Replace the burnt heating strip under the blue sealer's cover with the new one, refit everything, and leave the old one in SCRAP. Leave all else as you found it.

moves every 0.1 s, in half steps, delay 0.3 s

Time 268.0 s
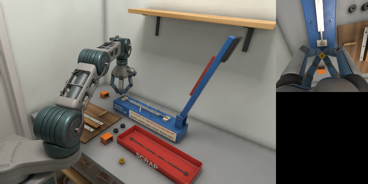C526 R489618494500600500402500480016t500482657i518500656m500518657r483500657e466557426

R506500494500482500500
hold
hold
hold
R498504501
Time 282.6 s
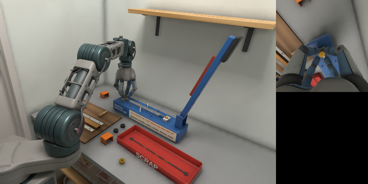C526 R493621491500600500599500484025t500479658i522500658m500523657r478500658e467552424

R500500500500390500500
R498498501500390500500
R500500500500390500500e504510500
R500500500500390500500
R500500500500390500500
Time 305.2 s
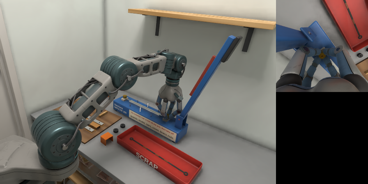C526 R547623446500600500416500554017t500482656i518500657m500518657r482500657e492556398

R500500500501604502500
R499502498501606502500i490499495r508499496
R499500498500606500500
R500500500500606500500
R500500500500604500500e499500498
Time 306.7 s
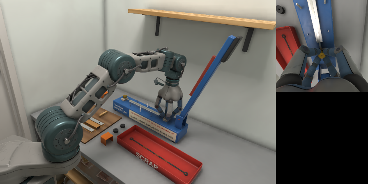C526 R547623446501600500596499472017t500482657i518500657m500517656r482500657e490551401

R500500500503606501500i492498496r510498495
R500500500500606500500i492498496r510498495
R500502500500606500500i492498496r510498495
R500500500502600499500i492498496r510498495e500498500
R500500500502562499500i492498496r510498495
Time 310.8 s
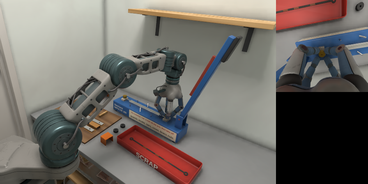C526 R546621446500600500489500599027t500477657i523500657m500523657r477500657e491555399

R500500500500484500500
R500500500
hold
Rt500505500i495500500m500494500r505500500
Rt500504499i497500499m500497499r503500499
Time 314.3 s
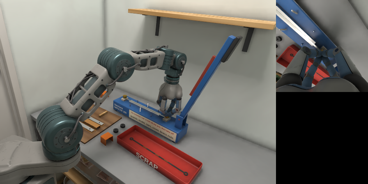C526 R546621445501600500564500423004t500488655i512500655m500511655r489500655e489549402

R500502500500606500500
R500502500500604500500
R500502500502598499500
R500502500502562499500
R500502500500522500500
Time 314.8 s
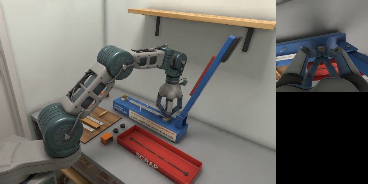C526 R546621446500600500472500404004t500488655i512500655m500511655r489500655e488548404

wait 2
Rt500511493i480500487m500479486r520500487
Rt500503498i491500495m500491494r509500495
R500504500t500493502i505500501m500505501r495500501
Rt500490503i510500503m500511503r489500503
Ri511500503m500511503
Ri509500503m500510503
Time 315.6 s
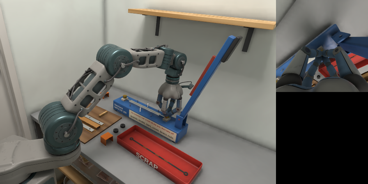C526 R546621446500600500447500416004t500488654i512500655m500511655r489500654e487548405

Rm500505501
Ri501500500m500501500
R500500500500478500500
R500500500500436500500i499500500
R500500500500406500500e507508489
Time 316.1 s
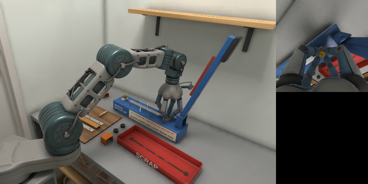C526 R546621446500600500447500415026t500478657i523500658m500523658r478500657e487548405

R500498500500396500500
R502500499500396500500
R501500502500396500500
R500500500500396500500
R499500498500396500500
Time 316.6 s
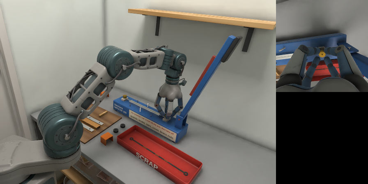C526 R547621445500600500514500401025t500478657i522500658m500523657r478500657e489549403

R500500500500396500500e507512492
R501500502500396500500
R500500500500396500500
R498500501498396501500
R500500500498396501500
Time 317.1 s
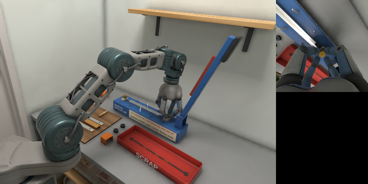C526 R547621446501600500589499455025t500478657i522500658m500523657r478500657e490551401

R500500500500396500500
R500500500500396500500e505510493
R500500500500396500500
R500500500500396500500
R500500500500396500500
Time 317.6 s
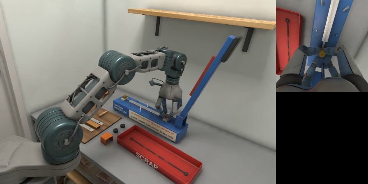C526 R546621446501600500587499549025t500478657i522500658m500523657r478500657e490553400

R498500501498396501500
R500500500498396501500
R500500500500396500500e505512497
R499500498500396500500
R499500498500418500500
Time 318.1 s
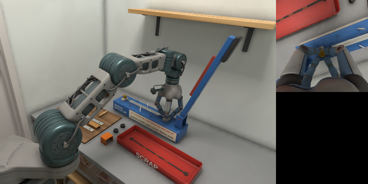C526 R546621446500600500509500600025t500478657i522500658m500523657r478500657e491554400

R500500500500460500500
hold
hold
hold
R498500501500500500500t500505500i495500500m500489500r510500500
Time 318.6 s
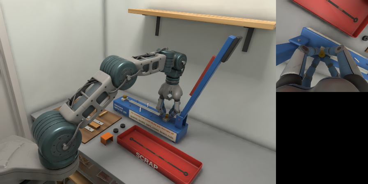C526 R546621446500600500446500584025t500478657i522500658m500523657r478500657e492556399

hold
R500500500t500505500i494500500m500495500r505500500
Rt500500499i494500500m500501499r499500499
Rt500502499i498500499m500495498r505500498
Rt500506497i492500495m500487494r513500494
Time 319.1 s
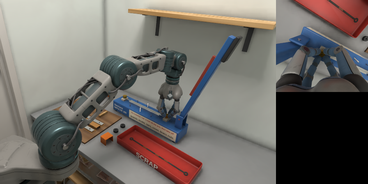C526 R546621446500600500446500584016t500482658i518500658m500517659r483500659e491555399

Rm500488495r513500495
Rm500490496
R500506500500524500500i496500498
R499506498500564500500t500502499i495500498m500493497r507500497
R501506497498594501500t500503499i494500497m500492496r508500496
R501506497498604501500t500504498i493500496m500491495r510500495e500502504
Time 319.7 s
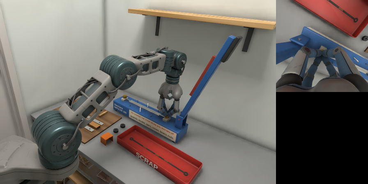C526 R546620446500600500447500585004t500487655i512500655m500511656r489500656e491555399

R501506497498606501500i492500496m500490495
R499506498501606502500t500505497i491500495m500489494r512500494
R499506498501606502500t500506497i490500494m500488493r513500493
R499506498500606500500t500507497i489500494m500487492r514500492
R499506498498606501500t500507496i487500493m500485491r515500491
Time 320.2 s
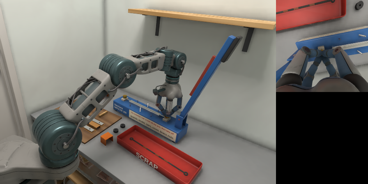C526 R547620446501600500530500595004t500487655i512500655m500510656r489500656e491554400

R497506499499606503500t500508496m500484491r516500491
R497506499501606502500t500509495i485500491m500483490r517500490
R497506499500606500500i484500491m500482489r518500489e498498501
R498504501500606500500t500510494i483500490m500481488r519500488
R498504501501606502500t500511494i482500489m500480487r521500487
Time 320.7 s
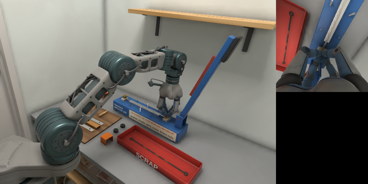C526 R547620446500600500596500528003t500487655i512500655m500510656r489500656e490551401

R498504501501606502500t500512493i481500488m500479486r522500486
R498504501500606500500i480500488m500478486
R498504501500606500500t500513492i479500486m500477484r524500484
R499504503500606500500
R499504503500604500500t500515492i477500485m500475483r526500483e499498503
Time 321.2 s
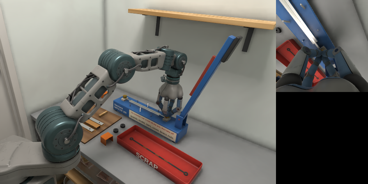C526 R547620445500600500577500437003t500487655i512500655m500510656r489500656e489550402

R499504503500604500500
R499504503502606499500
R499504503500606500500
R501504502500582500500
R501504502500542500500
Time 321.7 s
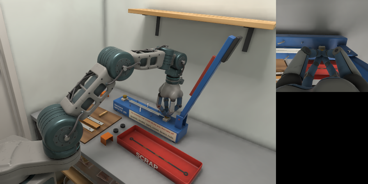C526 R546620445500600500492500400003t500488655i512500655m500510656r489500656e488549403

hold
hold
hold
Rt500513492i479500487m500478485r523500485
Rt500504497i491500494m500491493r510500493
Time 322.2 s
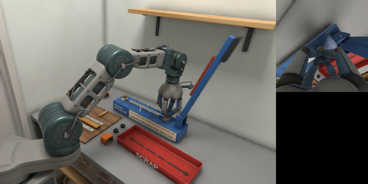C526 R546620445500600500447500415003t500488655i512500655m500510656r489500656e488548404

Rt500494501i505500501m500506500r495500500
Rt500491502i510500502m500512502r489500501
R501504502t500491503i510500503
Rr489500503
Rr495500502
Rr499500501
hold
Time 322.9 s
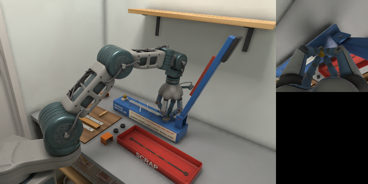C526 R546621445500600500447500415023t500478658i521500657m500521657r479500657e488548404

hold
R500500500499476498500
R500500500500436500500
R500500500500406500500
R502500499500398500500e506510490
R500500500500396500500
R500500500500396500500
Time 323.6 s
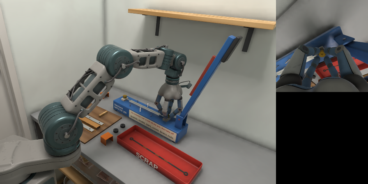C526 R546621446500600500475500403025t500478658i522500658m500522658r478500658e488548404

R500500500500396500500
R498500501500396500500
R500500500500396500500
R500500500500394500500e507510492
R500500500500396500500
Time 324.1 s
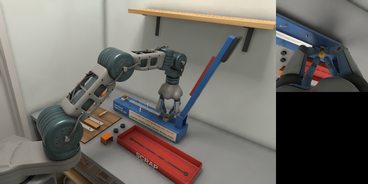C526 R546621446500600500566500425025t500478658i522500658m500522658r478500658e489550402

R501500497500396500500
R500500500498396501500
R498500501498396501500
R500500500500396500500
R502500499500396500500e505514493
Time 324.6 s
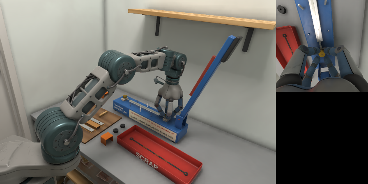C526 R547621446501600500599499512025t500478658i522500658m500522658r478500658e490552401

R500500500500396500500
R500500500500396500500
R498500501500396500500
R500500500500396500500
R500500500500396500500
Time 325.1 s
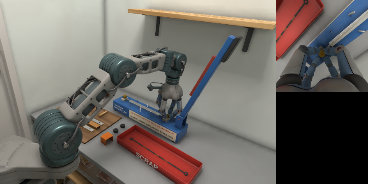C526 R547621445500600500546500589025t500478658i522500658m500522658r478500658e491554399

R500500500500396500500
R498500501500418500500
R500500500500460500500
hold
hold
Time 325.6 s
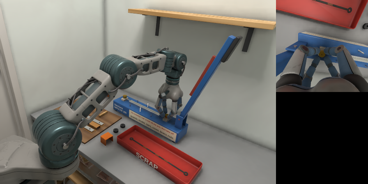C526 R546621446500600500454500589025t500478658i522500658m500522658r478500658e491555399

hold
Rt500506500i495500500m500495500r506500500
hold
Rt500506500i495500500m500495500r506500500
Rt500502499i499500499m500499499r502500499
Rt500507496i491500495m500491495r510500495
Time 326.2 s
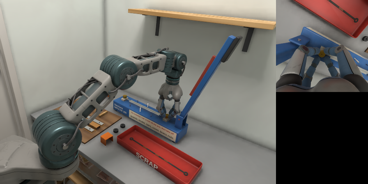C526 R546621446500600500446500584020t500481658i520500658m500520658r480500658e492555399

hold
Ri492500497m500492497
hold
R498504501498522501500t500503499i496500499m500496499r505500498
R498504501498564501500t500504499i494500498m500495498r506500498e499504503
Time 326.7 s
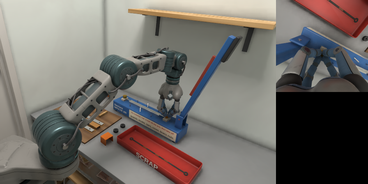C526 R547621445500600501446500584006t500487655i512500655m500512655r488500655e492555399

R500504500500594500500i493500497m500493497r507500497
R500504500500604500500t500505498i492500496m500492496r508500496
R500506500500606500500t500505497i491500495m500491495r510500495
R500506500500606500500t500506497i490500494m500490494r511500494
R500506500500606500500t500507496i489500493m500489493r512500493e501500502
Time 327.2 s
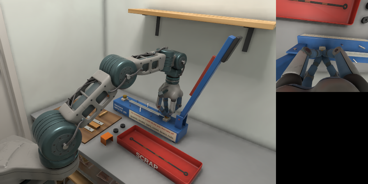C526 R546621446500600500502500600004t500488656i512500655m500512655r488500656e491554399

R500504500501606502500i488500493m500488493r513500493
R500504500501606502500t500508495i487500492m500487492r514500491
R500504500500606500500t500509495i485500491m500486491r515500491
R500504500500606500500t500510495i484500491m500485491r516500491
R500504500500606500500t500510494i483500490m500483490r517500489
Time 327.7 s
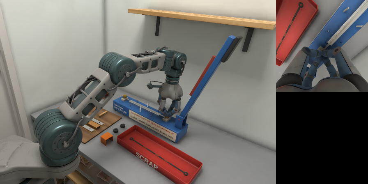C526 R546621446500600500584500555004t500488655i512500655m500512655r488500655e491553400

R500504500500606500500t500511494i482500489m500482489r518500489
R500504500500606500500t500512493i481500488m500481488r520500488e500500500
R500504500500606500500
R500504500500606500500t500513492i479500486m500479486r522500486
R500504500500606500500
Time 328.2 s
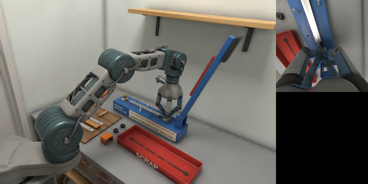C526 R546621446500600500592500461004t500488655i512500655m500512655r488500655e490551401

R500504500500606500500t500515491i477500485m500477485r524500484
R500504500500606500500
R500504500500606500500
R500504500500604500500
R500504500500604500500e495496503
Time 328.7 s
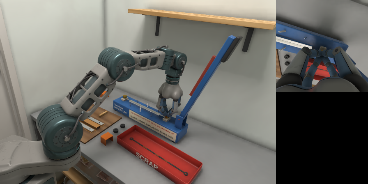C526 R546621446500600500520500402004t500488655i512500655m500512655r488500655e489549403

R500504500500582500500
R500504500500542500500
hold
hold
hold
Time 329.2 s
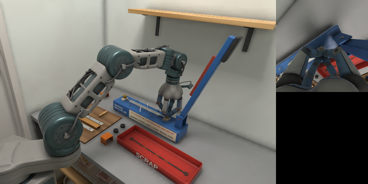C526 R547621446500600500448500415004t500488655i512500655m500512655r488500655e488548404

Rt500509495i484500490m500484490r516500490
Rt500498499i498500498m500498498r502500498
Rt500491502i509500502m500509502r491500502
Rt500489503i511500503m500511503r489500503
Rt500492502i511500503r487500503
Rr491500502
Ri502500500m500501500r498500500
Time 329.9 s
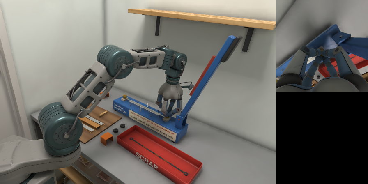C526 R547621446500600500447500415018t500481657i517500656m500518656r483500656e488548404

Rr501500500
R500500500i499500500r502500500
R500500500500494500500
R500500500500458500500r501500500
R500500500500418500500
R500500500500400500500
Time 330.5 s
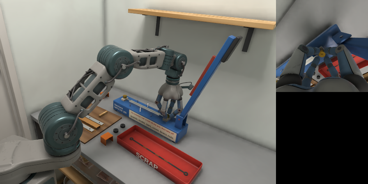C526 R546621446500600500447500415025t500478657i523500657m500522657r477500658e488548404

R500500500500396500500
R500500500500396500500e506508490
R500500500500396500500
R499500498500396500500
R500500500500394500500
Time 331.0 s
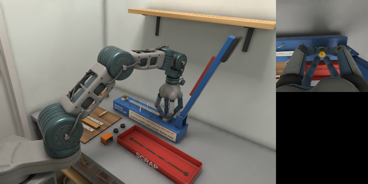C526 R546621446500600500523500403025t500478657i522500658m500522657r478500658e489550403

R500500500500394500500
R500500500500396500500e505512493
R500500500500396500500
R500500500500396500500
R500500500500396500500
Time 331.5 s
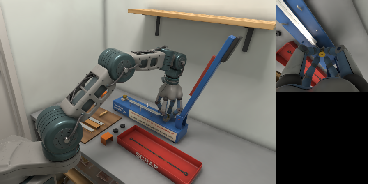C526 R546621446500600500594500465025t500478657i522500658m500522657r478500658e490551401

R500500500500396500500
R500500500498396501500
R500500500498396501500e505514497
R500502500500396500500
R499500498500396500500
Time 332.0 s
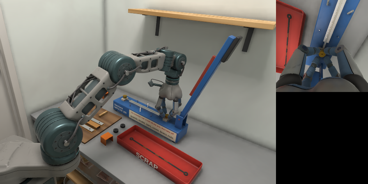C526 R547621445501600500582499557025t500478657i522500658m500522657r478500658e490553400

R498500501500396500500
R499500503500396500500
R502500499500396500500e505512497
R500500500500404500500
R500500500500440500500
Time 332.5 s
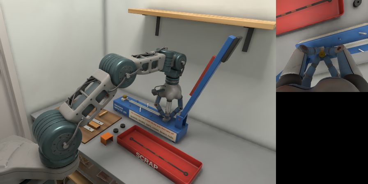C526 R546621446500600500499500600025t500478657i522500658m500522657r478500658e491554399

R498500501500478500500
R500500500500496500500
hold
hold
Rt500505500i495500500m500495500r505500500
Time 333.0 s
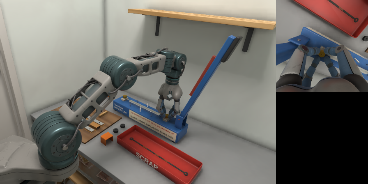C526 R546621446500600500446500584025t500478657i522500658m500522657r478500658e491556399

Rt500510500m500490500
Rt500507500i495500500m500495500r505500500
Rt500499500i495500500r505500500
Ri494500499m500500499r501500499
Rt500508497i492500496m500490495r508500496
Rr509500495
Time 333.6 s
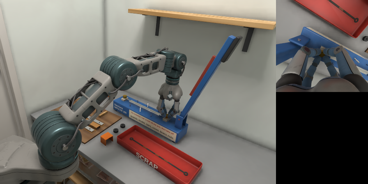C526 R546621446500600500446500584015t500483658i518500658m500517658r482500658e492556399

Rt500507498
R500504500498508501500i495500497
R501504502498542501500t500503498i495500497m500495498r505500498
R501506502500582500500t500504498i494500497m500493497r506500497
R500504500500602500500t500504498i493500497m500492497r507500497
